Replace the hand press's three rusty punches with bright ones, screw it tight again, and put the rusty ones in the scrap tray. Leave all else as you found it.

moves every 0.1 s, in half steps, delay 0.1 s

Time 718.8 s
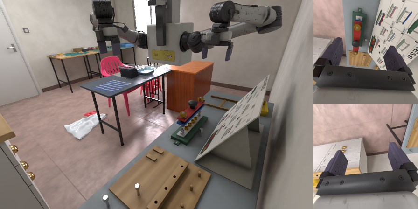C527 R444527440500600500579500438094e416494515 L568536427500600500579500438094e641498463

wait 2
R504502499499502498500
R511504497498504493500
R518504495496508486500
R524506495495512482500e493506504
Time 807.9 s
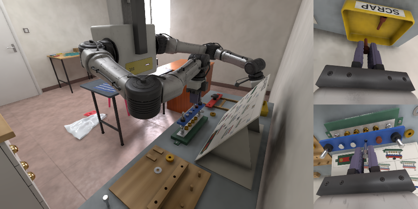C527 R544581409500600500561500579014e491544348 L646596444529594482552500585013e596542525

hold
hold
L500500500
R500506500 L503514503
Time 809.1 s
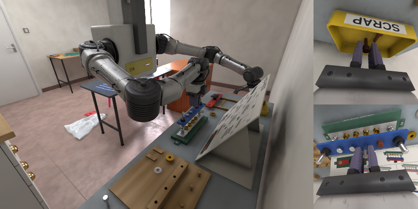C527 R544585409500600500561500580014e491546348 L647607446529594483549500587021e595547524

hold
hold
L500500500
hold
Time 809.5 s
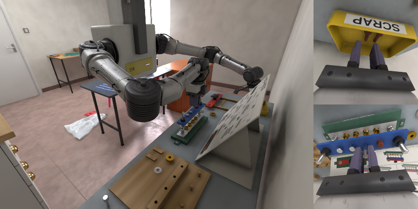C527 R544585409500600500561500580014e491546348 L647607446529594483549500587023e595547523

hold
R500516500
R500530500
R500536500
R500532500502502501510
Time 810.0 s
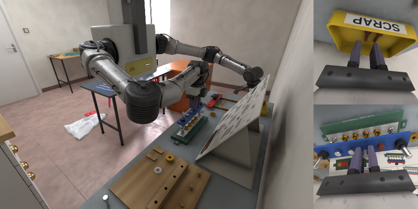C527 R544589409500600500561500580014e490548348 L647607446529594483549500587023e595548523

R502518501500502500509
R500506500500500500500
hold
R500500500
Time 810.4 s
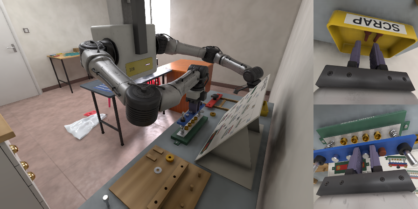C527 R544593409500600500561500579022e490551348 L647607446529594483549500587023e595547524

hold
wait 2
R500474500 L496474499
R499444498 L487448496501502502500
R489424487 L468432489503502505500e506466508
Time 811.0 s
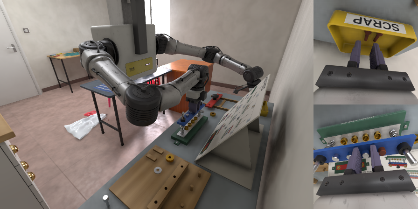C527 R544591409500600500561500579023e490550348 L647606446529594483549500587023e595547524

R475420470500500500504 L443432481504504507500e507464504
R455444447 L422448475504504507500
R438474432 L406466471504504507500
R432500424499500502500e414492446 L401474469505502510500
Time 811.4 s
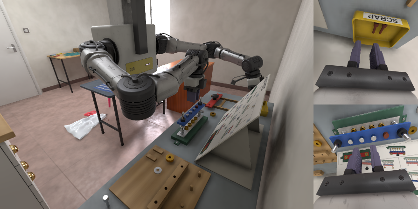C527 R539575403500600500561500579023e485542342 L636592442525596485551500586023e596540526

R433514422e406496450 L401474467505502510500
R435518423 L405472468504504507500
R434520425 L405474468504504507500
R434520425 L403474470506504508500
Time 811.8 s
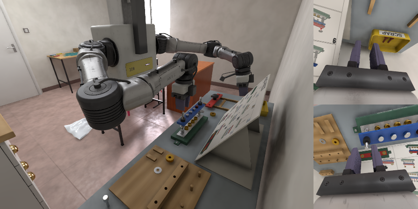C527 R524577386500600500561500579027e465541331 L615586436520597487553500585023e597539523

R435518423 L403474470506504508500
R435518423 L403474468504504507500e505490456
R432518424 L403474468504504509500
R432518424 L404472470506502508500
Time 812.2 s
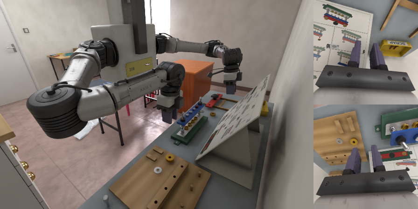C527 R510581369499600500561500579027e441541326 L594580429514599490556500583023e597537515

R433518422 L405474468506502508500
R435518423 L405474468504504507500
R435518423 L403476470504504507500
R434518425 L404488470506504508500e491496429
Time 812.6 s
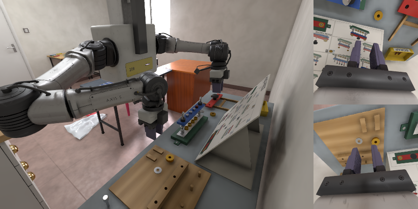C527 R495585353499600500561500579027e418539326 L573574423509599494558500582023e597536502

R435518423 L409506469506504508500e488502428
R433518422e421476521 L424538476504504507500
R432518424e433474522 L442566483504502507500
R434518425 L467568492505502506500
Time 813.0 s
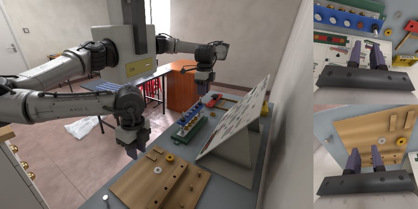C527 R481589336499600500561500579027e400535330 L554576417503600497560500580023e595538487

R436522425 L488554497503502505500
R441530429 L500528500
R447542439
R466548461 L502500501
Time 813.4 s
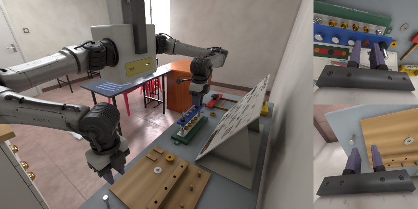C527 R467594320499600500561500579027e388531335 L549587416500600500561500579023e593545485

R484546483
R499528498
R502508501
hold
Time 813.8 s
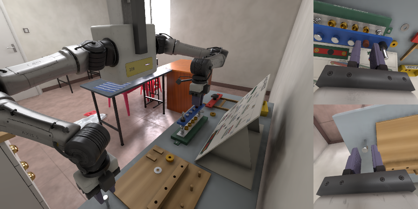C527 R462603314499600500561500579027e387532336 L549587416500600500561500579023e593545485

hold
hold
R501514498 L500512500
R500528494501500498500 L500524500
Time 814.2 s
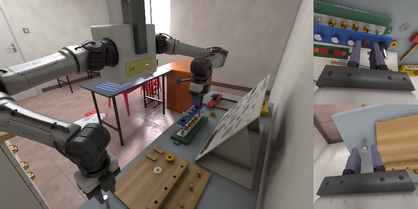C527 R462603314499600500561501579027e387532336 L549587416500600500561500579023e593545485

R499528496 L498526499
R498518499 L498522499
R500510500 L500514500
R500504500
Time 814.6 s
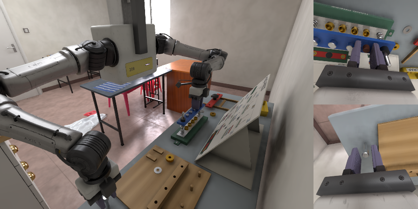C527 R462608314500600500561500579027e388533335 L549592415500600500561500579023e592548485

hold
R500500500500500500474 L500498500500500500477
hold
L500500500
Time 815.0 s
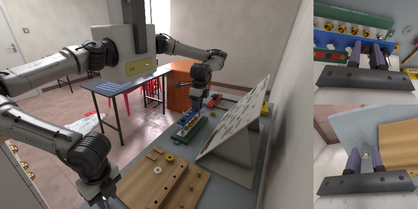C527 R462609314500600500561500579027e388534335 L549593416500600500561500579023e592548485

hold
hold
hold
hold
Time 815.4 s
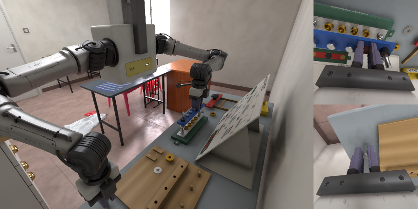C527 R462609313500600500561500579014e388534335 L549593416500600500561500579013e592548485

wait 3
R500472500 L500474500
R502446507 L500446500
R519438535 L502424499499500498500
R539446566 L508418500497498495500
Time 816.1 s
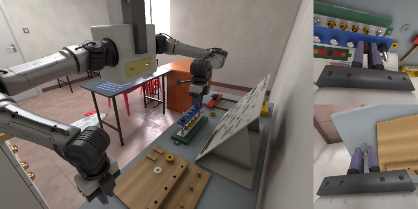C527 R462603314500600500561500579013e387532336 L549587416500600500561500579013e593545485

R552462586 L545434511495496494500
R554474593 L585462523496496493500
R554480593 L604486528494496492500
R553480590e554512478 L605500526494496492500
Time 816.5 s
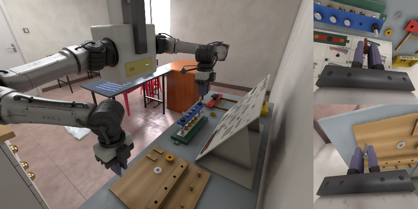C527 R472594331500600500561500579013e391533334 L559573418504600497559500581013e596537490

R551480590 L601506525494496492500
R554480588 L601504525495496490500
R558482588 L603504526495496490500
R560480586 L605504526495496490500e502488551
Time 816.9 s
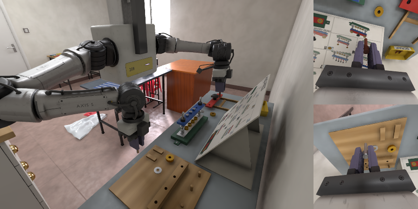C527 R483589350500600500561500579013e405537329 L581574423510599492557500582013e598536505

R563480583e606518485 L603504526495496490500
R566478582500500500500e617516492 L603502526495496490500
R568480580e620514497 L603504526494496492500
R569480578e621508506 L603506526494496492500
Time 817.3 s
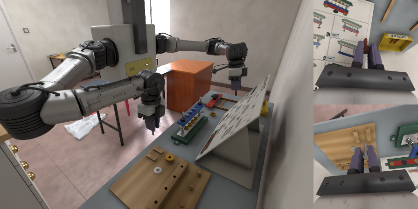C527 R497585369500600500561500579013e428541326 L604575429517598489554500584013e598534515

R572480575e622510517 L601506525495496490500
R574480574e620508524 L601508525495496490500
R577480572e618502532 L597524524495496490500
R580480569e614496539 L589542522495496490500
